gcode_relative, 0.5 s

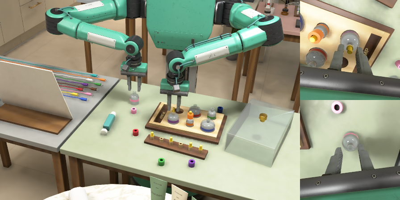R 433 -151 80, 0 1 -100, 2 -100 -1, 32. L 574 50 95, 0 1 -100, 2 -100 -1, 25. Base. Camera 1887 216 959, -83 -17 -53, -21 98 1

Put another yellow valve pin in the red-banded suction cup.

T2 G91 G1 X61.0 Y6.7 Z12.4
